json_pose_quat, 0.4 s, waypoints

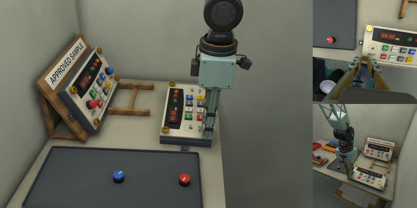R 641 -30 64, 0 0 -100, 0 -100 0, 23. Base. Camera 707 673 604, 10 -83 -56, -99 -12 0
{"arm": {"position": [0.641, -0.030, 0.064], "rotation": [0.001, 1.000, -0.001, 0.001], "gripper": 0.023}, "base": [0.000, 0.000, 0.000]}

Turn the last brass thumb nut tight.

{"arm": {"rotation": [0.001, 1.000, -0.007, 0.001], "gripper": 0.011}}
